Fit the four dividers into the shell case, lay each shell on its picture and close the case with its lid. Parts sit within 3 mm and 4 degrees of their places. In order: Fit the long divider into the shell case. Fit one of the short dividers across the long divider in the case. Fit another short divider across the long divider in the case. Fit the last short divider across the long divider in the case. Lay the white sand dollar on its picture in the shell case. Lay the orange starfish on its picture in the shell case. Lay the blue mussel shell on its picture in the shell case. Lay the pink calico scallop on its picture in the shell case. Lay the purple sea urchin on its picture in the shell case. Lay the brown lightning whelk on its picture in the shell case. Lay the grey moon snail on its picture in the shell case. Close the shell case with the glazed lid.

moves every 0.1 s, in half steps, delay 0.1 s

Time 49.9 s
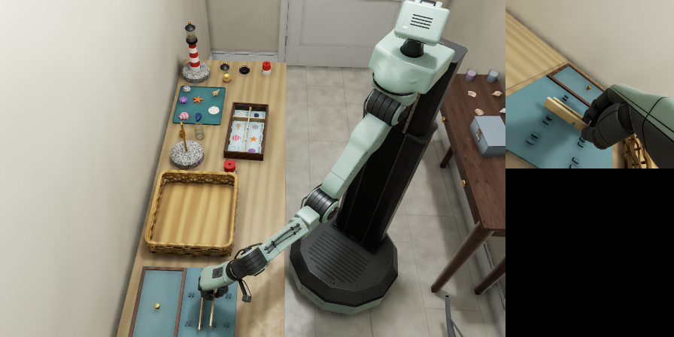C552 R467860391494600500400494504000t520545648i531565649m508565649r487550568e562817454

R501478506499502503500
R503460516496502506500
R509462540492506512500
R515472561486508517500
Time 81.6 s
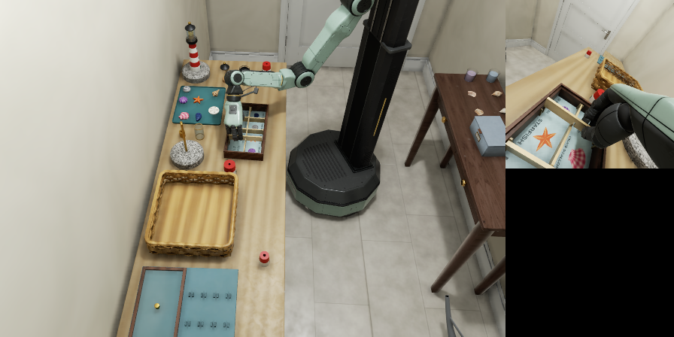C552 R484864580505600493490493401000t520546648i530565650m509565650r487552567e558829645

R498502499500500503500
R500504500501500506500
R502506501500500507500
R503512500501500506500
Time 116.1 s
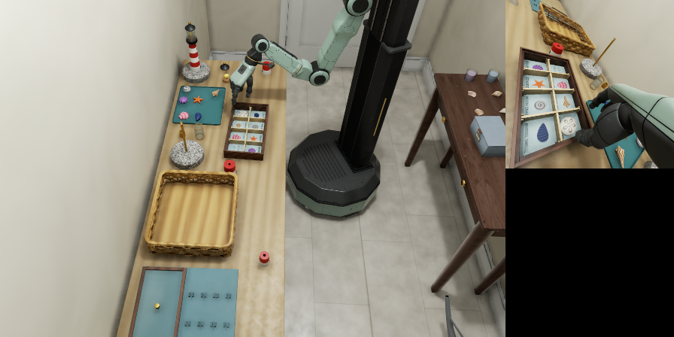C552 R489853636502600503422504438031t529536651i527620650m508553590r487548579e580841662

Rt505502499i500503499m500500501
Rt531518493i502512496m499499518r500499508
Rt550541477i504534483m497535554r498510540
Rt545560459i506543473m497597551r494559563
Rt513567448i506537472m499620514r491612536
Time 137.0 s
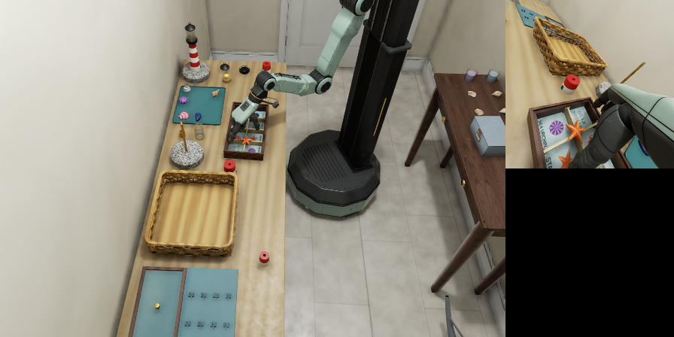C552 R492860580499600498415498447081t520488648i520624649m508552589r487548580e580839645

R505498493517502510500t500512501i500487501
R506498492525504513500t500512500i500488500
R507500493527504514500t499511500i500490500
R505500493525502513500t499511500i500490500
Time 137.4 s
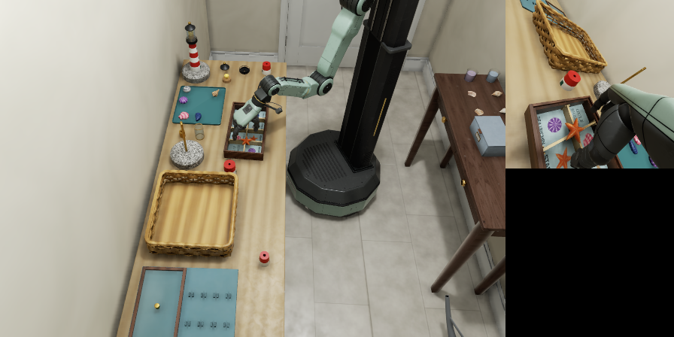C552 R492859580491599514414499449058t520503649i520608650m508552589r487548580e581839641

R503500495519502511500t500511500i500490500
R502500497513500506500t500511500i500489500
R503502500508500503500t500511500i500489500
Rt500510500i500489500
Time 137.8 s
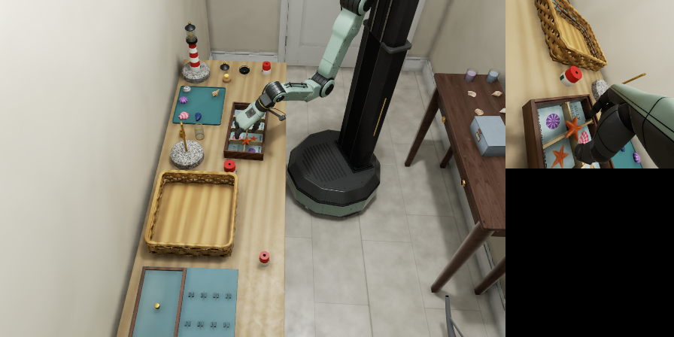C552 R493859579485596525414500449037t519517649i520594650m508552589r487548580e582838638

R500500500t500509500i500490500
Rt500509500i500494500
Rt500508500i500496500
Rt500503500i500496500
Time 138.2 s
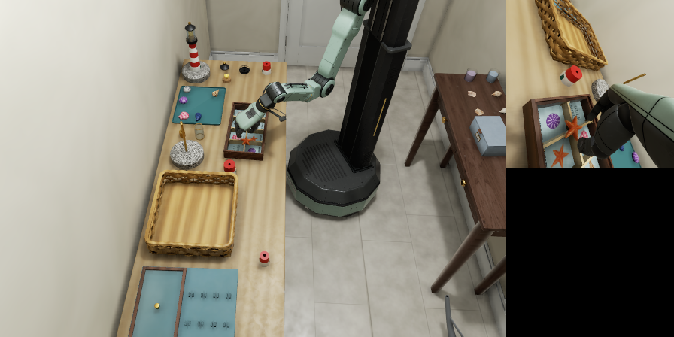C552 R493859579485596525414500449021t519528649i520585650m508552589r487548580e582838638

Rt500503500
Rt501505499i501493499m500500499r500500499
Rt500501500i500499500m500500501r500501500
Rt500503499i500497499m500501500r500500499
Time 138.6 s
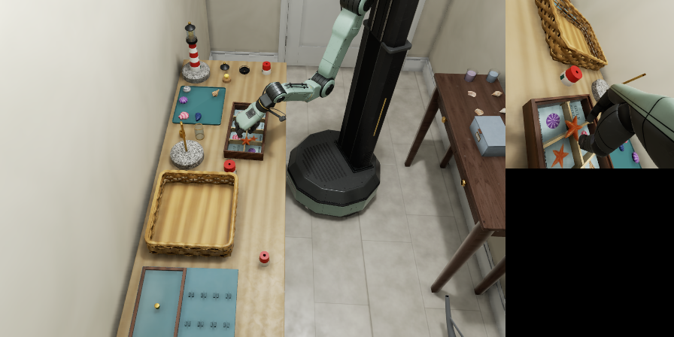C552 R493859579485596525414500449015t520532648i521580649m508552589r487548580e582838638

Rt500499500i500502500m500500501r500500501
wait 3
R502514494500498500500
R504528491500496500500
R502534497500496500500
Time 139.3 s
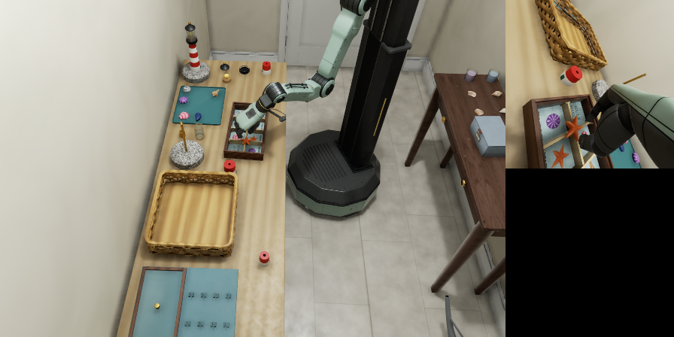C552 R493862578485596525415500448016t520532648i521581649m508552590r487548580e583838638

R498534503
R495528507
R497518505
R499508502
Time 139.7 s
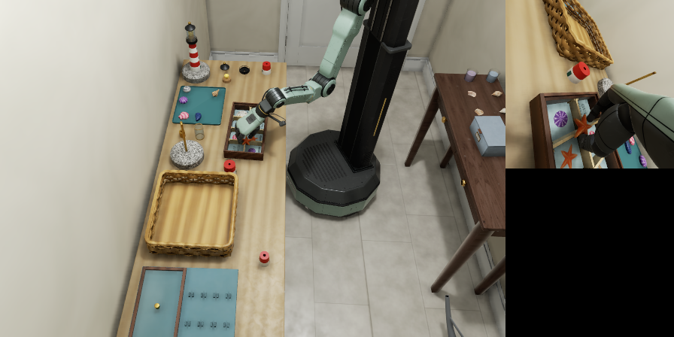C552 R492868579485596525415500447016t520532648i521581649m508552590r487548580e584839640

hold
hold
Rt500502501i500499501
Rt500504501i500498501
Rt500504500i500496500
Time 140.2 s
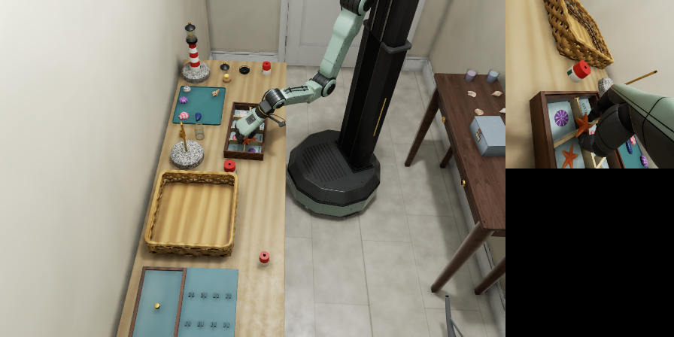C552 R492868579485596525415500447014t520533649i521580650m508552590r487548580e584839640

Rt500506500i500494500
Rt500505500i500494500
Rt500501500i500499500
Rt500504498i501495498m500500498r500500498
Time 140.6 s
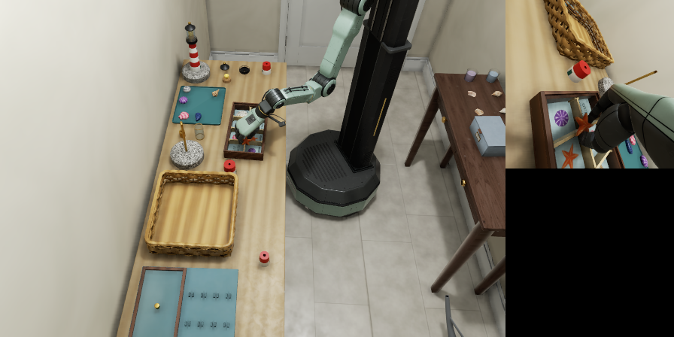C552 R492868579485596525415500447009t520536649i520577651m508552590r487548580e584839640

Rt500505498m500499496r500500496
R500498500t500507498i501493498
R500488500m500500496r500500496
R500478500m500500496r500500497
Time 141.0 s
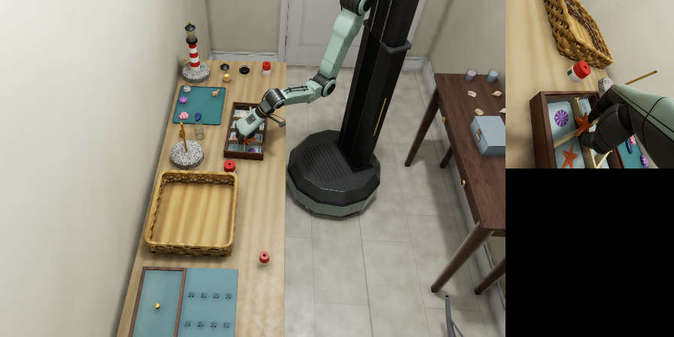C552 R492868579485596525415500447008t519536649i521576650m508551586r487549576e584839640

R500472500r500500497
R500476500t501507499m500500497r500501497
R500488500
hold
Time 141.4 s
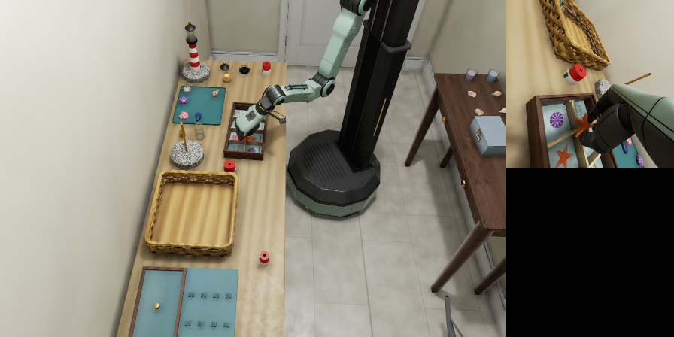C552 R492862579485596525415500447008t519537649i521576650m508552581r487549572e583839639

Rm500501499r500501499
R500500500
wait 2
R511498513499500502500
R523498523499502502500
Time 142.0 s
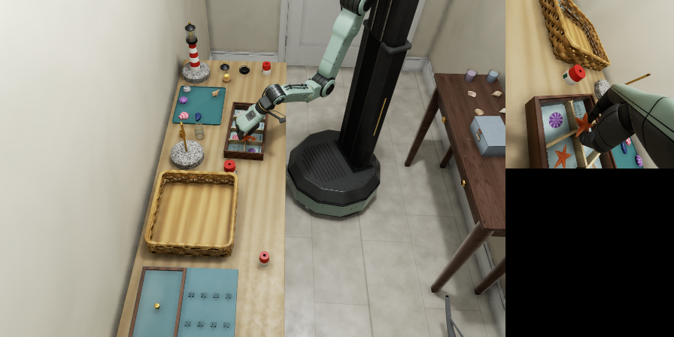C552 R493862579485596525415500447009t519537649i521576650m508553580r487550571e584839640

R535502534498504499500
R540504541498504499500
R533506536500504497500
R524508525501504496500
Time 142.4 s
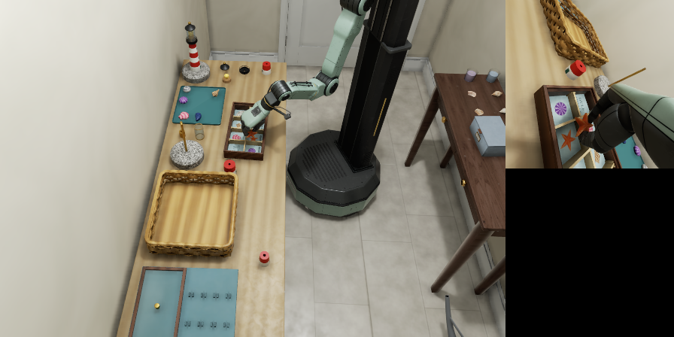C552 R501863588486596523413499450009t519537649i521576650m508553580r487550571e591842646

R512506511
hold
R500502500
hold
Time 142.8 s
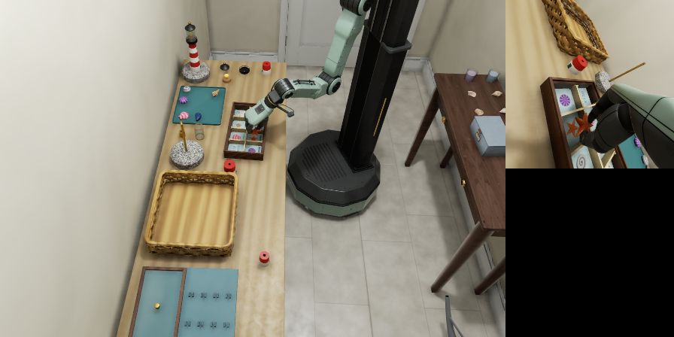C552 R503863589487596524413501451009t519537649i521576650m508553580r487550571e592843647

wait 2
R500516500
R502532501503500500500
R502540501
R500540500
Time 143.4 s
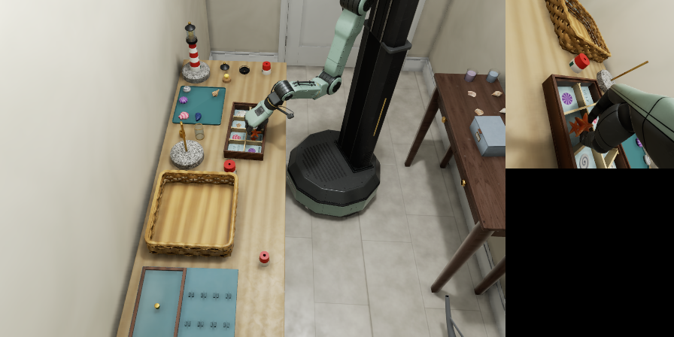C552 R503869590488596525413502451009t519537649i521576650m508553580r487550571e593843649

R500530500500502500500
R500518500
R500508500
hold
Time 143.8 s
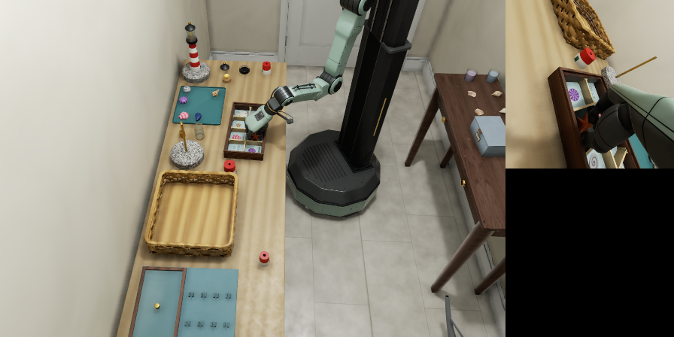C552 R503874589488596526413502452009t519537649i521576650m508553580r487550571e594843649

hold
R499502502
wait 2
Rt501505499i500496499
Rt500502500i500499500
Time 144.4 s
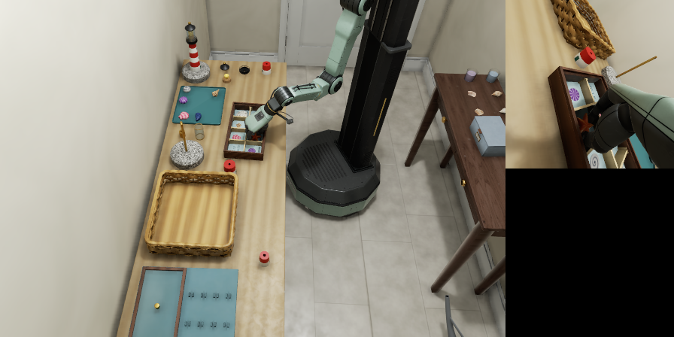C552 R503874590488596525413502451009t520536649i521576650m508553580r487550571e594843649

R500502500t500499500i500501500
hold
Rt500499500i500501500
Ri500502500
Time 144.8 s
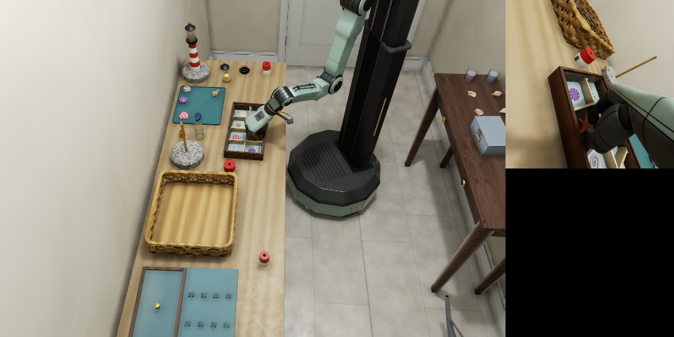C552 R503874590488596525413502451011t519535649i521577650m508553580r487550571e594843649

R500500500
R500490500
R500474500
R499454502t500499499m500500503r500499503
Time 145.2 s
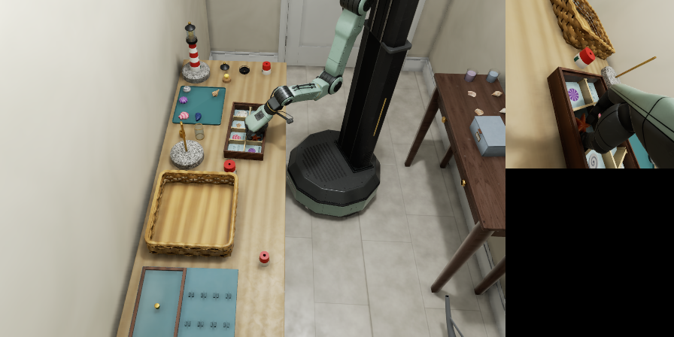C552 R503870590488596525413502451012t519535649i521579650m508553580r487550571e593843649

R498442503i500499500r500498505
R494448508r500499506
R492462514m500500503r500499505
R494480513
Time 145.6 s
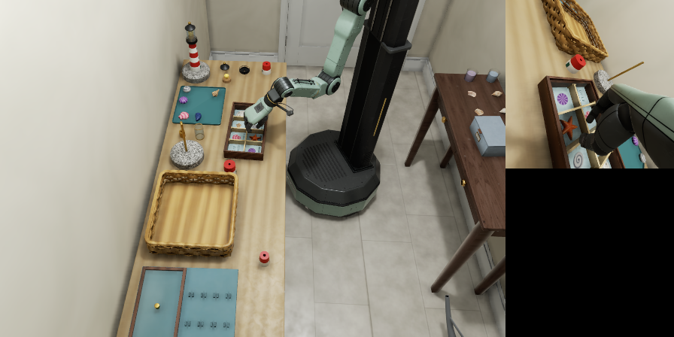C552 R502860592488596525413502451012t519534648i521578650m508553584r487549577e590842647

R497492505m499500503r500500502
Rm499500503
Ri499500500r500500501
Rm500500503
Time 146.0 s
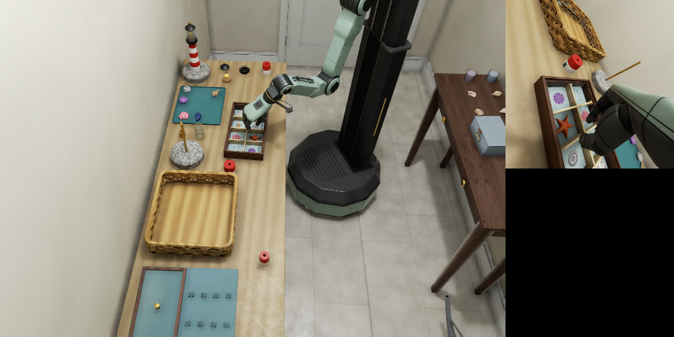C552 R501859592488596525413502451012t519534648i520578650m508552589r487548580e590842647

hold
hold
R500490500
R500480500
R500478500
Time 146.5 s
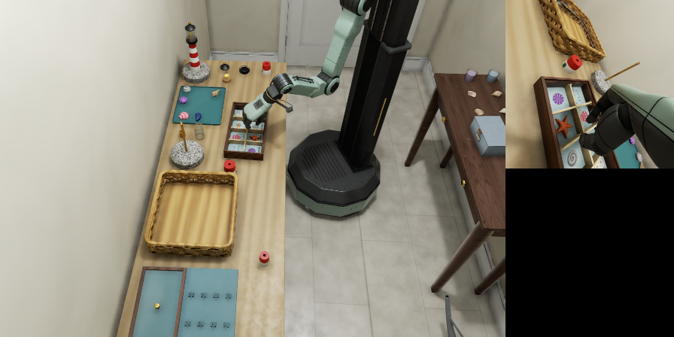C552 R501856592488596525413502451012t519534648i520578650m508552589r487548580e589842646

R500480500
R500488500
hold
hold
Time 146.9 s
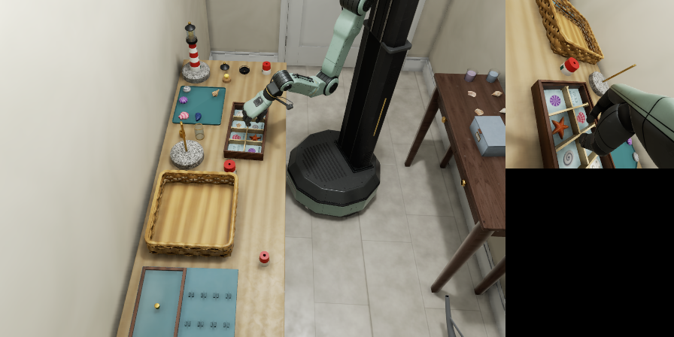C552 R501854592488596525413502451012t519534648i520578650m508552589r487548580e588841645

hold
Rt500495502i499507502
Rt500481503i499522503
Rt500469502i499535501
Rt501465498i500534497
Rt500471496i500524495
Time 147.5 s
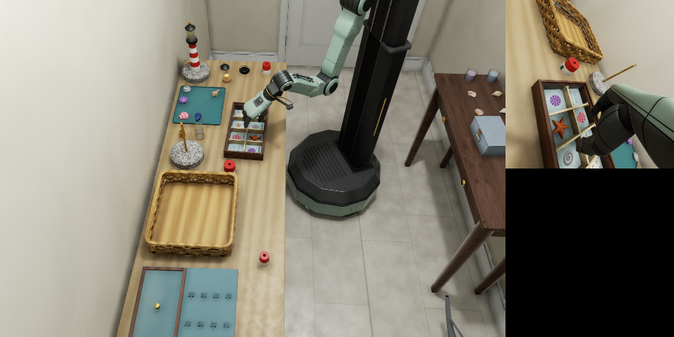C552 R501854592488596525413502451060t519504651i519613652m508552589r487548580e588841645

hold
hold
hold
hold
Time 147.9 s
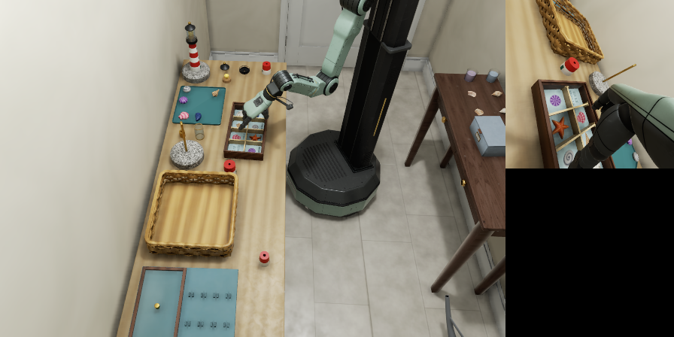C552 R501854592488596525413502451081t519487647i519622649m508552589r487548580e588841645

R483494510495502504500t500503501i500496501
R465490519490506510500t500507501i500493500
R448486529483512517500t500510501i500491500
R433482539478514521500t500510500i500492499
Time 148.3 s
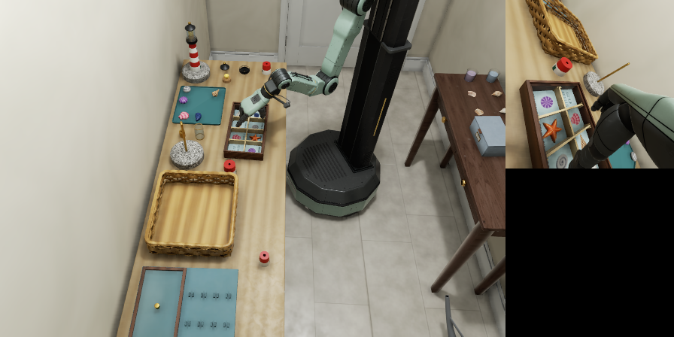C552 R492852597480597517410489458067t519496649i519612650m508552589r487548580e588842647

R423482543478516521500t500510500i500492500
R417484544477518518500t500510500i500491500
R413492544481520513500t500510500i500490495
R409498546484520508500t500510496i500490489
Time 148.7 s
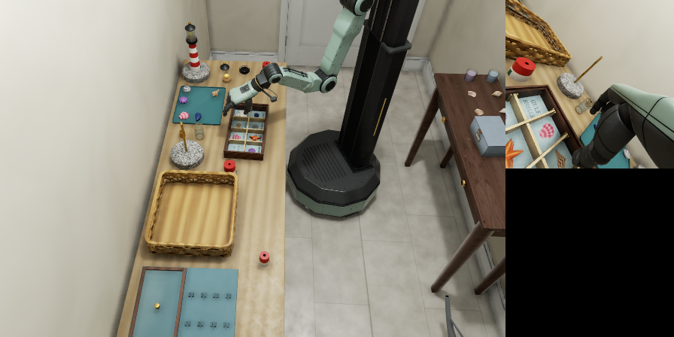C552 R475849605472596506408475471051t519507649i519601649m508552589r487548580e585842651

R406506546486518502500t501511489i502491484
R406512546488518496500t502510484i503491486
R407520545491520489500t502508485i502491491
R408526543494518484500i501496497
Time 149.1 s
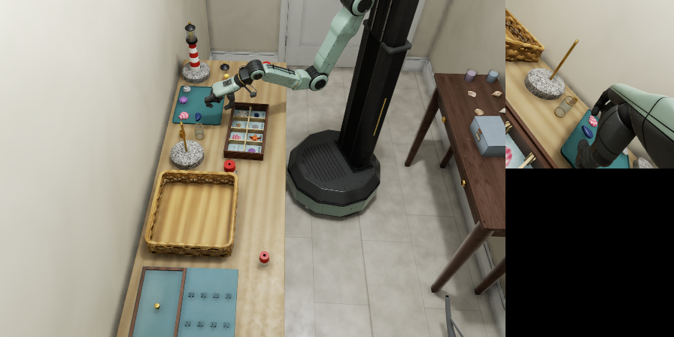C552 R453852616478598501403478489029t522522631i522586630m508552589r487548580e571837650

R412530538495516479500t500505496i500497500
R417532537497516476500t500504498i500499500
R430540534499514477500
R442550527498510482500
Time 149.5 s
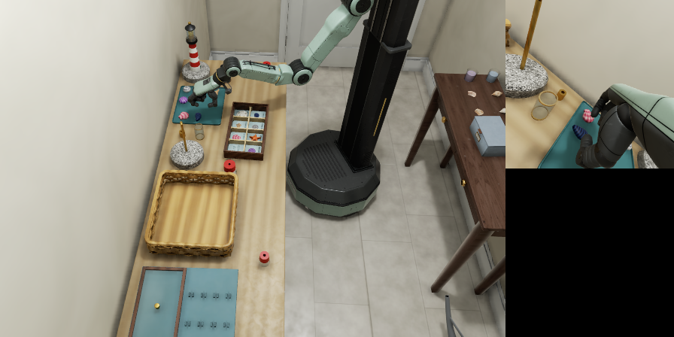C552 R436861624496600500400496500024t522526629i522585630m508552589r487548580e552826649

R455554519499508487500i500499500
R476550510t501503499i501497499m500500498r500500498
R494540501500502500500t500501500i500501500m500500501r500500501
R503522500i500501500m500500501r500500501
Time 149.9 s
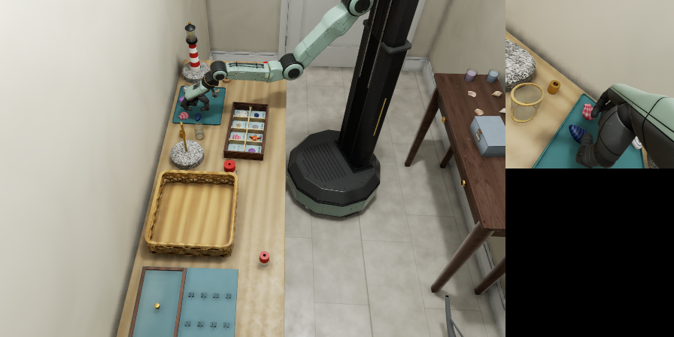C552 R432871626500600500400500503021t522528628i523584630m508552589r487548579e546821649

Rm500500501r500500501
R500502500
hold
hold
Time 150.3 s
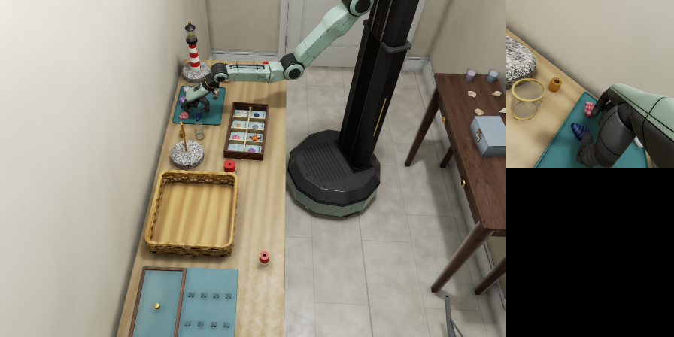C552 R432871626500600500400500503022t522527628i523585630m508552590r487548580e546822649

hold
R503514502
R505530506501502498500
R504538505
R502538501
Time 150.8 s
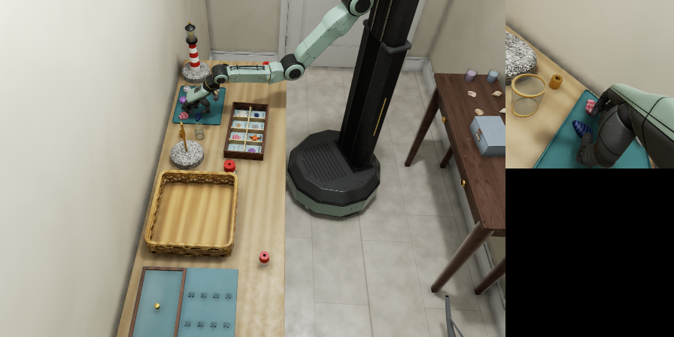C552 R433875626500600501400500504022t522527628i523585630m508552590r487548580e547822650

R502530501
R502520501
R502512501
hold
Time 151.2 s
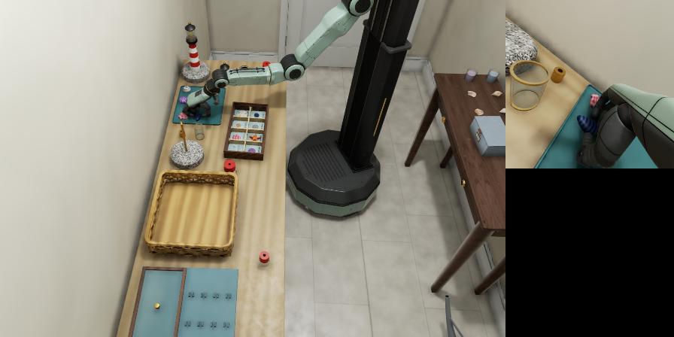C552 R433880627499600500400499504022t522527628i523584630m508552590r487548580e547822650

R500512500500500497500
Ri499501501
Rt500501500i500500501
R503510500t500505500i500496501
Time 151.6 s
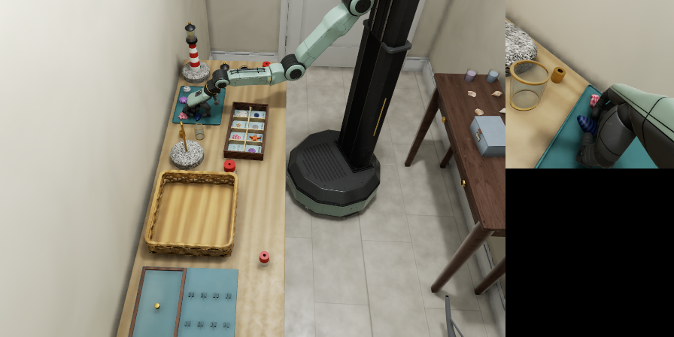C552 R433880626499600500400499504021t522528628i523584630m508552590r487548580e547823650

hold
Ri500496500
Rt500502500i500495500
Rt500502500i500495500
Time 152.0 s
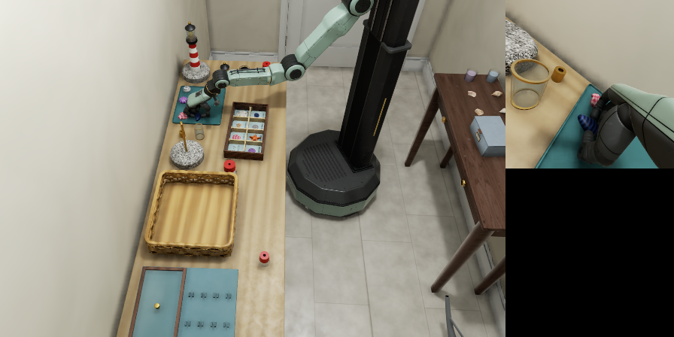C552 R433880626499600500400499504014t522533628i523579630m508552590r487548580e547823650

Rt500502500i500496501
Rt500499500i500500501
Rt500501499i500498499m500500498r500500498
Rt501502499m500499496r500500496
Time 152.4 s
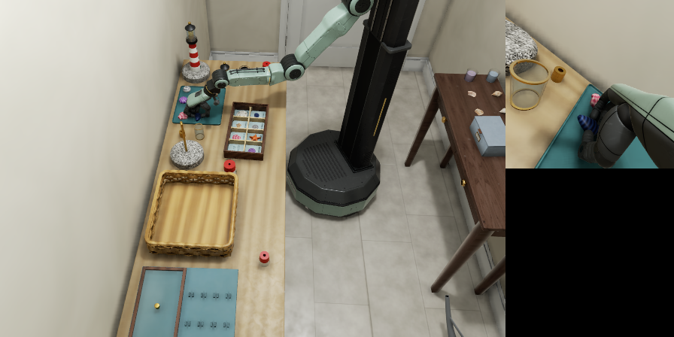C552 R433880626500600500400500504013t522533628i523577630m508552588r487548579e547822650

Rt501504499i501497499
R502504501m500500496r500500496
R502502501t500503499m500500496r500500497
R500496500i500496499m500500496r500500497
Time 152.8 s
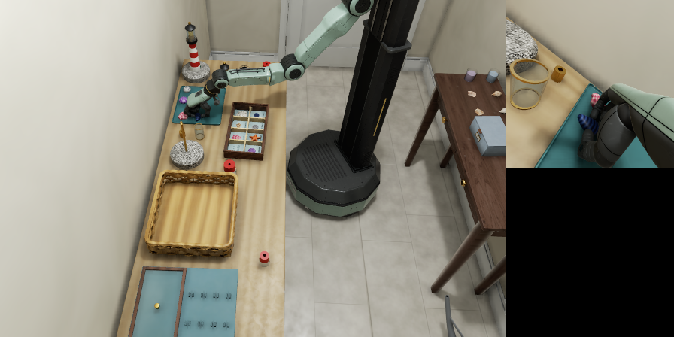C552 R433880627500600500400500504012t523533629i524578630m508552584r487548574e547822650

R500488500m500500496r500501497
R500472500
R500460500m500501497r500501497
R500458500
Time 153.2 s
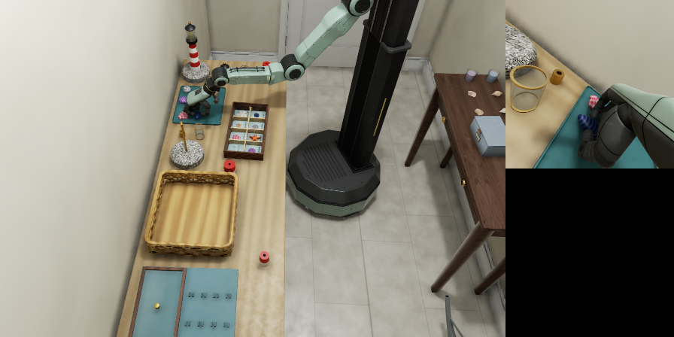C552 R433875627500600500400500504012t523533629i523578630m508552580r487549571e547822650

R500464500
R500480500m500501499r500501499
R500494500
hold
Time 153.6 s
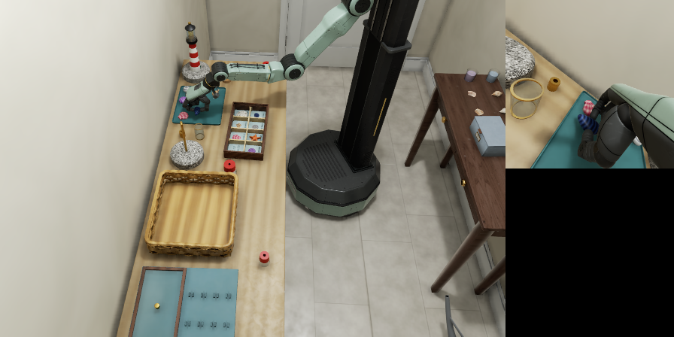C552 R433870627500600500400500504013t523534629i523578630m508554578r487551569e546822650

hold
R500500500
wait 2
R506480499499498502500
R513460499499496502500
R537458497498490506500
R559468493499482512500
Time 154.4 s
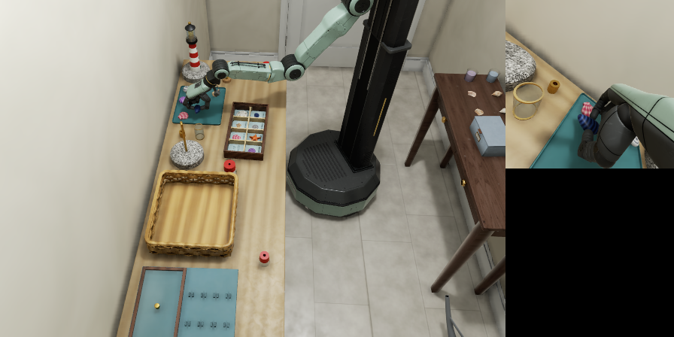C552 R435864626499600500400499501013t523534629i523578630m508554578r487551569e550825650

R573472490499478512500
R584472488497476510500
R592474487497472510500
R598480486500468507500
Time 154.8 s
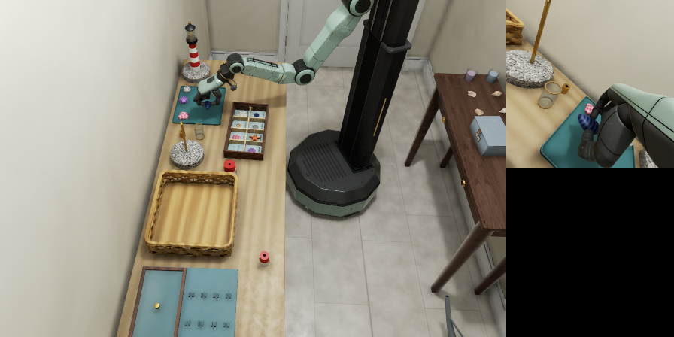C552 R454856624488599497402488482013t523534629i523578630m508554578r487551569e567836654

R600488487500468503500
R601496486502466497500
R598504486505466493500
R594512485505466489500
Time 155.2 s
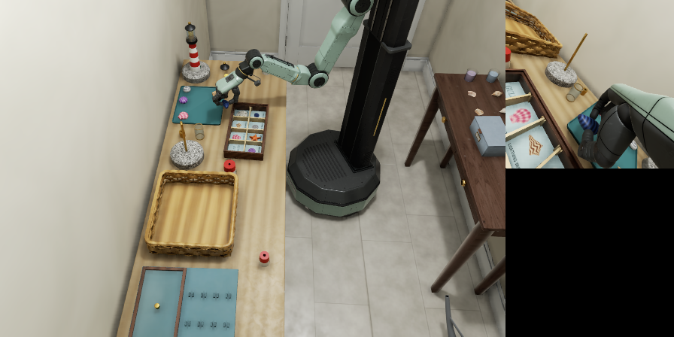C552 R476855621488599496410488458013t523534629i523578630m508554578r487551569e582842658

R591522486506468485500
R582532487506470482500
R570542488504474483500
R539546493503484490500
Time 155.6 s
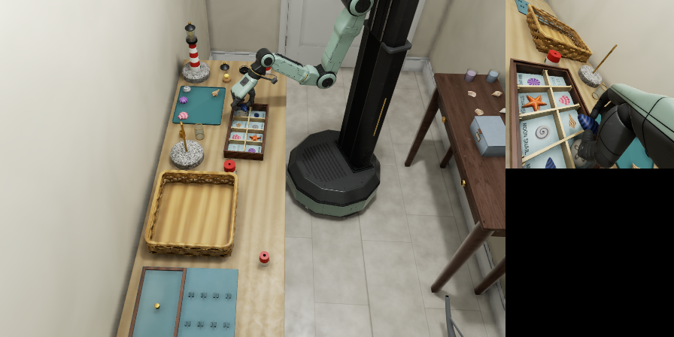C552 R493860618498600499420497440013t523534629i523578630m508554578r487551569e590844660

R514542498
R501524498
R500508500500500500500
R500500500
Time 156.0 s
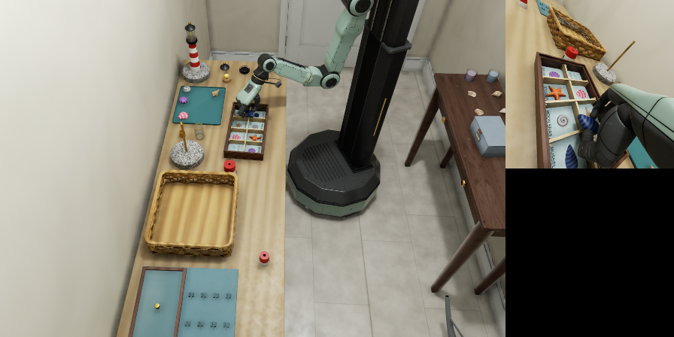C552 R496867618501600500423500437013t523534629i523578630m508554578r487551569e592844660

hold
Rt499502499i501495498
hold
hold
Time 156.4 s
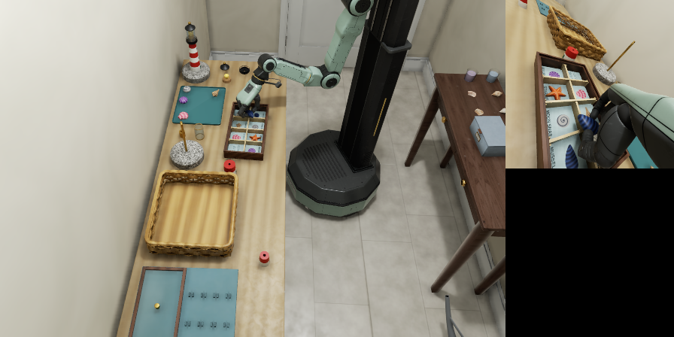C552 R496867618501600500423500437013t522533629i523578630m508554578r487551569e593844660

R498514499500498500500
R498528499500496503500
R498528499
R498520499
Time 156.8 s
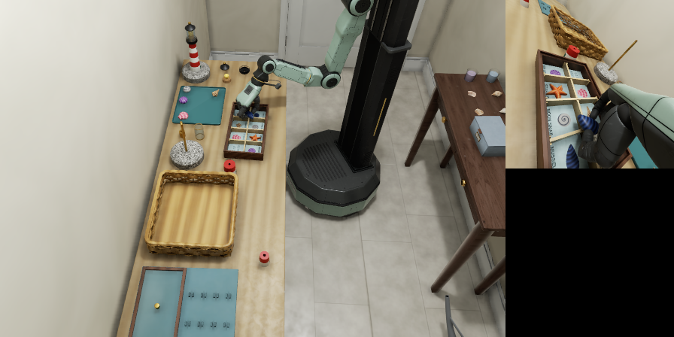C552 R496871618500600500424500435013t522533629i523578630m508554578r487551569e594844661

R500510500
hold
hold
hold
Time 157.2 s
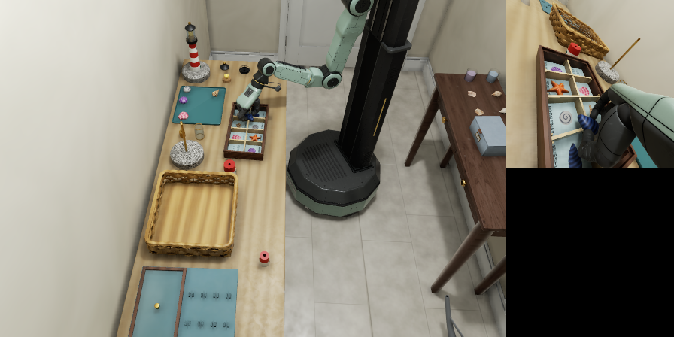C552 R496872618499600500424499435013t522533629i523578631m508554578r487551569e594844661

Ri500497499
Rt500501500i500499500
Rt500499500i500501500
hold
Rt500498500i500501500
Ri500502500
Rt500497500i499504500m500499503r500499503
Rt500496500i499506500m500499507r500499506
Rm500500507r500498507
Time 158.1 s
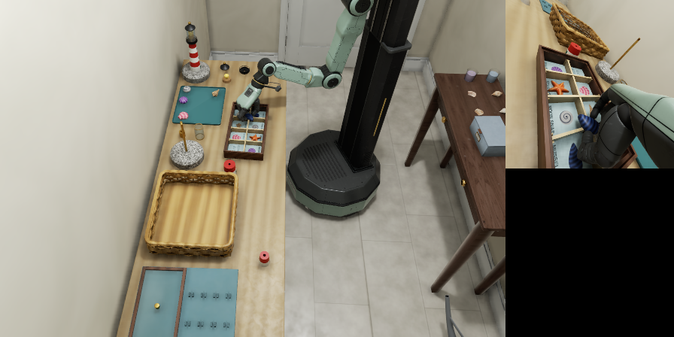C552 R496872618499600500424499435020t522529629i523584631m508552583r487549574e595844661

Rm500500507r500499506
R500498500m500500505r500499504
R500490500r500500503
R500478500m500500502
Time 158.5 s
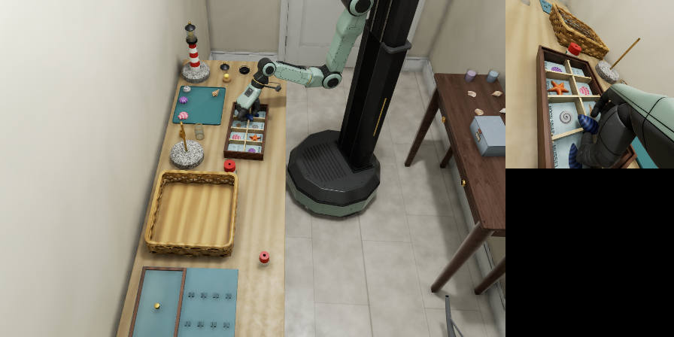C552 R496871618499600500424500435022t522528629i522585631m508553589r487548579e594844661

R500464500
R500454500
R498456499
R498466499
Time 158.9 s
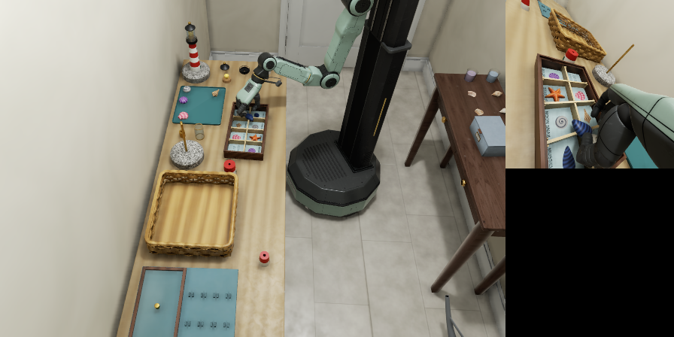C552 R496862618499600500424499435022t522528629i522585631m508552589r487548579e591844660

R500482500
R500494500
hold
hold
